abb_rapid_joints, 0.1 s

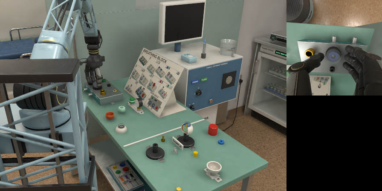R joints 9 51 5 87 -6 43 -30, 815 -75 99, 0 1 -100, 89 47 1, 64, tips 0 -44 176, 30 42 178, 0 43 178, -30 41 178. Torso joints 618. Base. Camera -779 -286 790, 89 -5 -45, -5 -100 0
MoveAbsJ [9.5,50.6,5.5,86.6,-5.7,43.0,-29.5], vmax, fine, tool0;
g_MoveTo 63.6;
Set_thumb [0.0,-44.1,176.0];
Set_index [30.3,42.0,178.2];
Set_middle [0.0,42.8,178.5];
Set_ring [-30.3,41.4,178.1];
Set_torso [618.5];
Set_base [0.0,0.0,0.0];

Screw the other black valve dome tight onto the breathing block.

MoveAbsJ [13.7,51.0,11.5,86.7,-12.4,43.3,-49.5], vmax, fine, tool0;
Set_thumb [0.0,-44.5,176.0];
Set_index [30.3,42.1,178.0];
Set_middle [0.0,42.4,178.5];
Set_ring [-30.3,41.1,177.6];
